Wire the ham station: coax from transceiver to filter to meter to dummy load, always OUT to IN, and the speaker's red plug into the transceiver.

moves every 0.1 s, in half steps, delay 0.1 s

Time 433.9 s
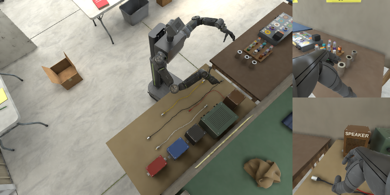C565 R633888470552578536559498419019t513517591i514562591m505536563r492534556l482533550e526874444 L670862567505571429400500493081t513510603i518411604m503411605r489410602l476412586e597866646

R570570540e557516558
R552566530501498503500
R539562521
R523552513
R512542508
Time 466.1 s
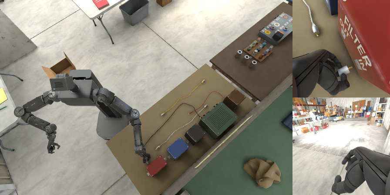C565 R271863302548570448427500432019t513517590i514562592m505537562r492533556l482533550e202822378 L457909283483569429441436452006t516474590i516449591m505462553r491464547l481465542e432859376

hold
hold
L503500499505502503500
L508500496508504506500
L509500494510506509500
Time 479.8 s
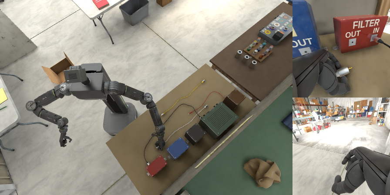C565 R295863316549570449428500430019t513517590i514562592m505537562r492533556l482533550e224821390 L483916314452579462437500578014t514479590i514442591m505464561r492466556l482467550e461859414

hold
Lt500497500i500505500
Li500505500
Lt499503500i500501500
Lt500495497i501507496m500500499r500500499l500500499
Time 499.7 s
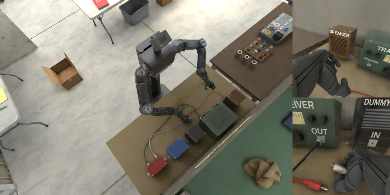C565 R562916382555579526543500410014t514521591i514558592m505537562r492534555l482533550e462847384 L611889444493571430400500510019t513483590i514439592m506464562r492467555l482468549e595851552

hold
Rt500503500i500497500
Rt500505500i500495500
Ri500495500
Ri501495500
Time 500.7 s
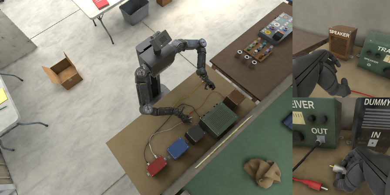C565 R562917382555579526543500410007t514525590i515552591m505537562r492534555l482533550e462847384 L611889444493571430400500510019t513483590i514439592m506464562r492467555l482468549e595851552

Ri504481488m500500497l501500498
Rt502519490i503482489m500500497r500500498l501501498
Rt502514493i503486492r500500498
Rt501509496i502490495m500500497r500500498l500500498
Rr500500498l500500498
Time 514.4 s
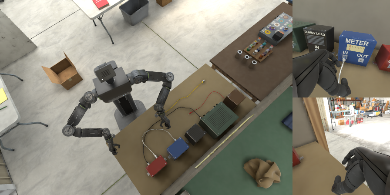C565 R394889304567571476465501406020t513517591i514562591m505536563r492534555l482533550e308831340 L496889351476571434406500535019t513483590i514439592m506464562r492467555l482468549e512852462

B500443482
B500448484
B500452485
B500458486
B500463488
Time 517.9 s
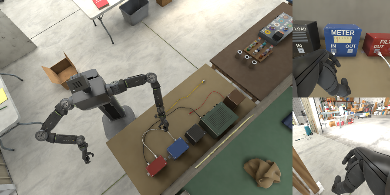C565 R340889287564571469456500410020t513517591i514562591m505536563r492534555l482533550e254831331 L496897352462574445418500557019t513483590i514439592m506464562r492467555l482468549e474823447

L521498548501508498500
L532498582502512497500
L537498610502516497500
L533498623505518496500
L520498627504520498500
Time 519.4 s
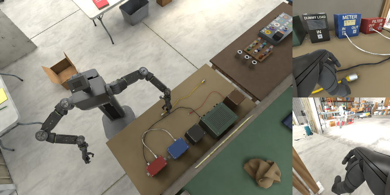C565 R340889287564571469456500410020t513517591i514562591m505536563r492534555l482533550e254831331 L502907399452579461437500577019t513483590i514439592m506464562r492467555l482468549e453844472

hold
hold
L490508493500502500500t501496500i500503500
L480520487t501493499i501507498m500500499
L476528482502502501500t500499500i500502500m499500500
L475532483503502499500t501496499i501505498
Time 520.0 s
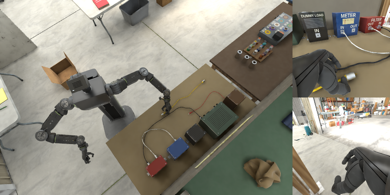C565 R340889287564571469456500410020t513517591i514562591m505536563r492534555l482533550e254831331 L500910397452579461437500578012t514479590i514443591m505464562r492467555l482468549e453845472

L480530487t501488496i502512495m500500498r500500498l501499498
L485526490t500500501i500501500m501500500r500499500l501500501
L490522493i499495502m500500501r500500501
L492516497
L494510498
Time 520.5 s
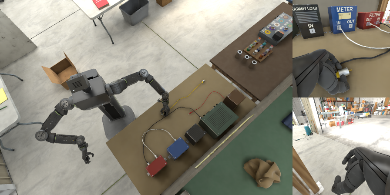C565 R340889287564571469456500410020t513517591i514562591m505536563r492534555l482533550e254831331 L497916394452579463438499579010t514477590i515444591m505464562r492466555l483468550e453848470

hold
Lt500501500m500499501
hold
L499500502
hold
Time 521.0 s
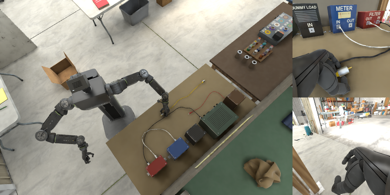C565 R340889287564571469456500410020t513517591i514562591m505536563r492534555l482533550e254831331 L497917394452579463438499578014t514479591i514442591m505463561r492467556l483468550e453848470

Lt501495500i501505500
hold
Lm500500501
Li500505500
Lt499503500i500505500
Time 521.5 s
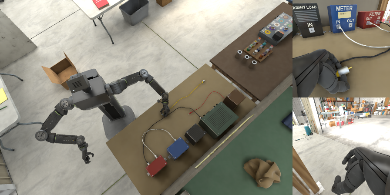C565 R340889287564571469456500410020t513517591i514562591m505536563r492534555l482533550e254831331 L497917394452579463438499578007t515475591i515447592m505463562r492467556l483468550e453848470

Lt500502500i500501500
Lt500493496i501507496m500500499r500499498l500499499
Lt502484492i503513491m500500497r500500497l500500498
Lt502480489i504517488
Lm500500497r500500498l500500498
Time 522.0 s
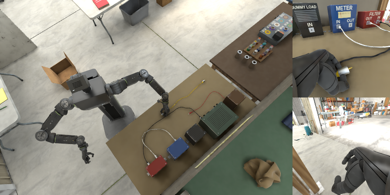C565 R340889287564571469456500410020t513517591i514562591m505536563r492534555l482533550e254831331 L497917394452579463438499578005t515474589i515450590m505463560r492466554l482467549e453849470

Lt502480490i504518489m500500497r500500498l501500498
Lt502485493i503515492r500500498
Lt501490496i502511495m500500497r500500498l501500498
Lt501492497i502509496r500500498l500500498
Lm500500498r500500498l500500498
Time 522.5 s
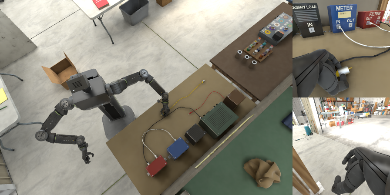C565 R340889287564571469456500410020t513517591i514562591m505536563r492534555l482533550e254831331 L497917394452579463438499578005t515474590i515449591m505463555r492466551l483467546e453849470

Lm500499498r499500498l500500498
L497490501
L498478499
L499464494502496501500i501510495r500499499l500499499
L497454486502490504500
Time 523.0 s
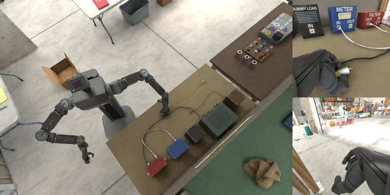C565 R340889287564571469456500410020t513517591i514562591m505536563r492534555l482533550e254831331 L497914394452579463437499578006t514474590i516449591m505462553r492467549l482467544e453846471

L496450478504482505500
L495452468507476504500t501490496r500499499l500499499
L496460463507474504500t502488494i502512493
L497474469504480505500t502486493i503514492r500499499e519460496
L497488483501488503500t502484492i503516490r500499499l500499500
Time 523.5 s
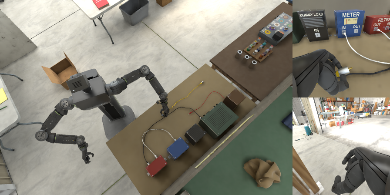C565 R340889287564571469456500410020t513517591i514562591m505536563r492534555l482533550e254831331 L497905388455580459427494568006t514474590i515450591m505462553r492465547l482466543e457836472

Lt502483491
hold
Lt501487494i502513492m500500499r499499500
L497498501t501492497i501509495
hold
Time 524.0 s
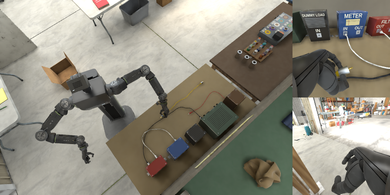C565 R340889287564571469456500410020t513517591i514562591m505536563r492534555l482533550e254831331 L496904386456579457424493565005t514474590i518450591m505462553r491464547l482465543e458834472

hold
Lt502491496
hold
L498498499
L498496489496496502500
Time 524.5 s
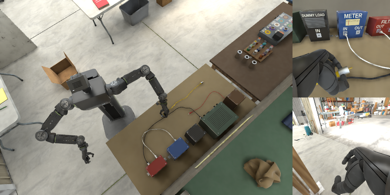C565 R340889287564571469456500410020t513517591i514562591m505536563r492534555l482533550e254831331 L496904386456579457424493565006t515475590i515450591m505462552r491464547l482465543e458834472

L500494476489492505500
L500490461483488508500
L501488448479484510500
L500486435475480512500
L503486425472476513500
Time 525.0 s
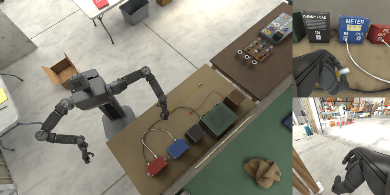C565 R340889287564571469456500410020t513517591i514562591m505536563r492534555l482533550e254831331 L497903378456572446420495559006t515475590i515450591m505462552r491464547l482465543e459836470

L503484420470472516500t501490496i502510495e514528466
L506482417470470516500t501488494i502512493e514530461
L507482418472468520500t502486493i503513492e516530458
L509484419475466519500t502484492i503515491
L510486420480464523500t503482491i504517489
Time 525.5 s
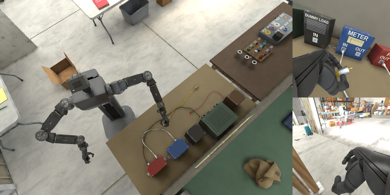C565 R340889287564571469456500410020t513517591i514562591m505536563r492534555l482533550e254831331 L499898356464549421408494539006t515474590i515450591m505462552r491464547l482465543e463844460

L509488422483464525500t503480489i504518487e514530447
L510492425488464525500e514528444
L508496428493464529500e512526443
L504498433497466529500e513520441
L503500439503466531500e510522442
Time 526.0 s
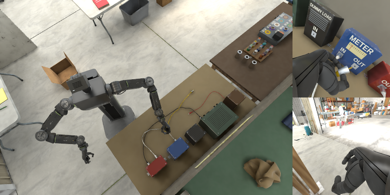C565 R340889287564571469456500410020t513517591i514562591m505536563r492534555l482533550e254831331 L501897340477536410404479516005t515474590i515450591m505462552r491464547l482465543e465849450

L498504446509468530500e506524444
L493508449516470530500e505522443
L489508459520472531500
L486508467523476530500
L483508479526478530500
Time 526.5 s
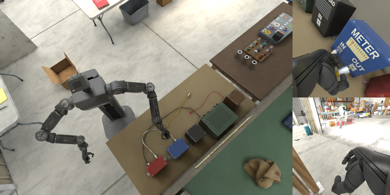C565 R340889287564571469456500410020t513517591i514562591m505536563r492534555l482533550e254831331 L501899328490541409411457490005t515474590i515450591m505462552r491464547l482465543e467854438

L483506486530480527500
L481502497533482527500
L478500504535484526500
L478498512535486526500
L481498514535488524500e510488461
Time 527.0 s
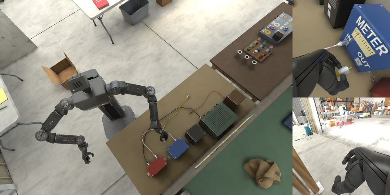C565 R340889287564571469456500410020t513517591i514562591m505536563r492534555l482533550e254831331 L497901327492560421425444465005t515474590i515450591m505462552r491464547l482465543e468854428

L496508502530490520500e503496449
L513520485526492515500e494506433
L525530471517494511500
L529532464510496507500
L527528467
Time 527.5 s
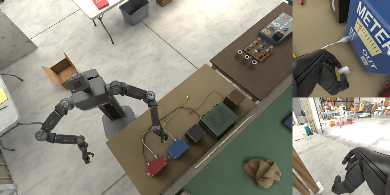C565 R340889287564571469456500410020t513517591i514562591m505536563r492534555l482533550e254831331 L498905324488573433435443449005t515474590i515450591m505462552r491464547l482465543e468854416

L520520475t502479488i504520487
L512512486
hold
Lt502483491i503517490
Lt501487494i502512493r500499499l500500499
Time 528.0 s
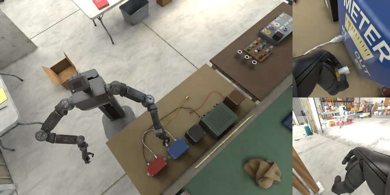C565 R340889287564571469456500410020t513517591i514562591m505536563r492534555l482533550e254831331 L502909320488574434436444448005t514474590i515450592m505462552r491464547l482465543e465856407

Lt502490496i502510495
L500498500
L505498496503496502500
L511498491505494503500
L512498489505494503500
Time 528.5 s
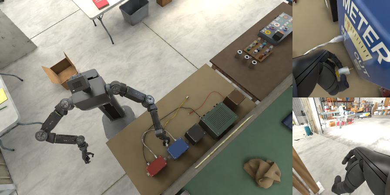C565 R340889287564571469456500410020t513517591i514562591m505536563r492534555l482533550e254831331 L503909319488575435437444446006t514474591i517450592m505462552r491463546l481465542e465856405

L509498490
L507498493
L506498494
L506498494
L504498493
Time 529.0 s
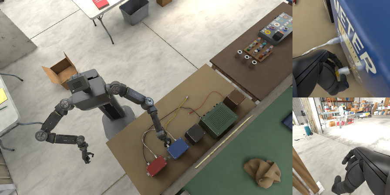C565 R340889287564571469456500410020t513517591i514562591m505536563r492534555l482533550e254831331 L505909317489576436439444444006t514474590i517450592m505462552r491463546l481465542e464856401

Lt502488495i500511494r500501501l501500501
Lt503486493i501514492
Lt503484492i502516491
Lt503482490i504517489
Lt503480489i504519488
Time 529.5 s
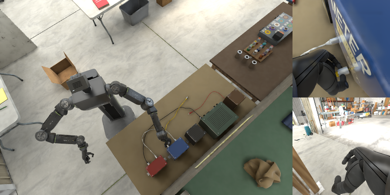C565 R340889287564571469456500410020t513517591i514562591m505536563r492534555l482533550e254831331 L506909316489576436439444444005t514474590i515450592m505462552r491464547l482465543e464855400

L501498498t504476485i505522483
L504498493502496501500t505474483i506524481
L508498488503492502500t505474482
L509496487505490503500t505473482i506525480
L510496485505490503500
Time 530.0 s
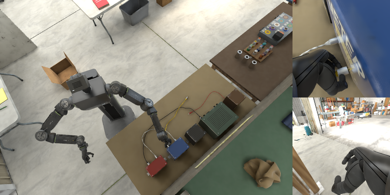C565 R340889287564571469456500410020t513517591i514562591m505536563r492534555l482533550e254831331 L506909315490577437441444441004t512473590i515449592m505462552r491464547l482465543e463855396

L510496485505492503500
L508498484503494502500
L509496487502496501500
hold
L508496488500498500500
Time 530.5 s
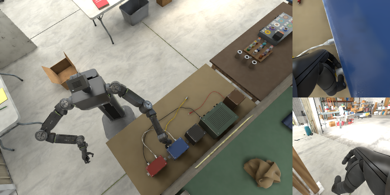C565 R340889288564570469456500410020t513517591i514562591m505536563r492534555l482533550e254831331 L507909314492578439445445437003t509472589i515448592m505462552r491464547l482465543e461853391

L508498491500500500500
L505498496497506498500
L502500501493512496500
L499500504492514494500
L497500508493512496500
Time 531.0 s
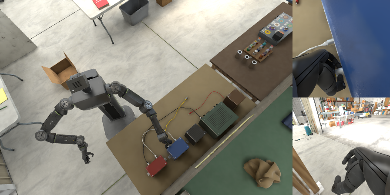C565 R340889287564571469456500410020t513517591i514562591m505536563r492534555l482533550e254831331 L507909314491577437442445440003t509471589i515448592m505462552r491464547l482465543e461853392

L498498506495508497500
hold
hold
hold
Lt505480488i504521486
Lt502493497i502508497
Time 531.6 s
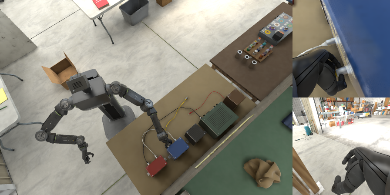C565 R340889287564571469456500410020t513517591i514562591m505536563r492534555l482533550e254831331 L507909314489576436439444444004t511472590i516449592m505462552r491464547l482465543e463855396

Lt500501500i499500500
Lt500501500i499499500
L499500502500502500500t500501499i499498499
Lt500502499i500498499
Lt500506500i499495499m500500502r500501501l500501501
Lt501511500i499491499m500501505r500500503
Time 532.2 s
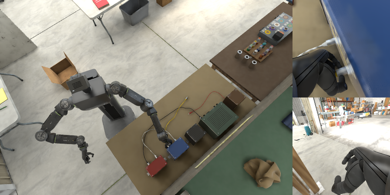C565 R340889287564571469456500410020t513517591i514562591m505536563r492534555l482533550e254831331 L507909314489576436438444444009t511475589i515446592m505462552r491464547l482465543e463855397

Lt502508501i499493500m500500506r500500504l500502504
Lm500500505r500501503l500501503
Lt502500500m500500505r500502504l501502503
Lt501499500m500501504l501500504
L498496503t501499500r500501503l501500503
